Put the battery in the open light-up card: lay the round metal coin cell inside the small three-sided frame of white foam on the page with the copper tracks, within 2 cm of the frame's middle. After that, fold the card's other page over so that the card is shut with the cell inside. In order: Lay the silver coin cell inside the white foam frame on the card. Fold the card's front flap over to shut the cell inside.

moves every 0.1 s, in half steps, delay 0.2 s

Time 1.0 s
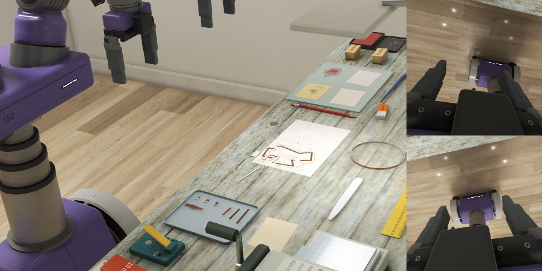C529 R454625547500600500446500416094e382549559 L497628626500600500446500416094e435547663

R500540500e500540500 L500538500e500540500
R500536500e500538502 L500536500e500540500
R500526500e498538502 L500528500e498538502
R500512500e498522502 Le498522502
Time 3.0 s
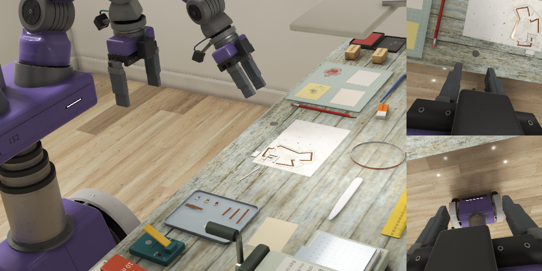C529 R454637547500600500446500416094e382563559 L517666598546584471446500416042e442569650

L521532488
hold
hold
hold
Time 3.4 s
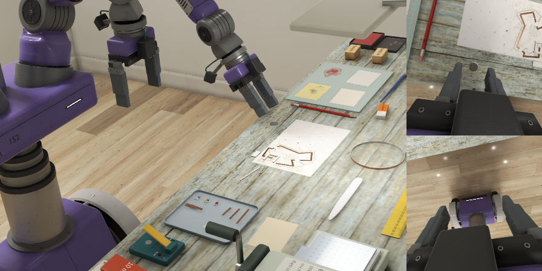C529 R454637547500600500446500416094e382563559 L523675593548582469446500416042e448578644

L509512494
L517522487
L519524488
L519522490
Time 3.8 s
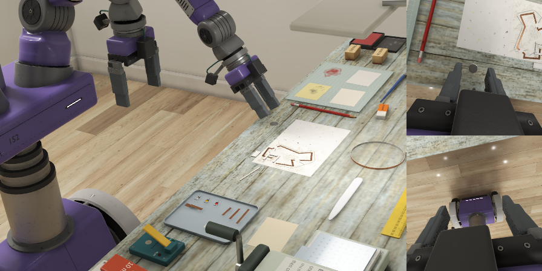C529 R454637547500600500446500416094e382563559 L524677592548582469446500416042e448579643

L513518495
L505512497
L500508498
L500508498
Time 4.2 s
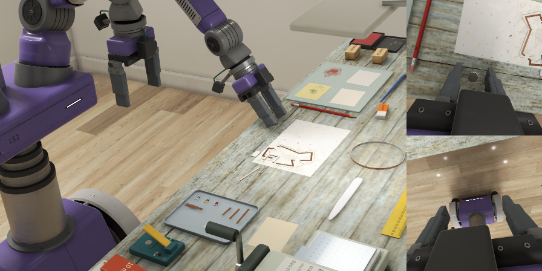C529 R454637547500600500446500416094e382563559 L527681591548582469446500416042e451585641

hold
hold
hold
L500506500500500500460
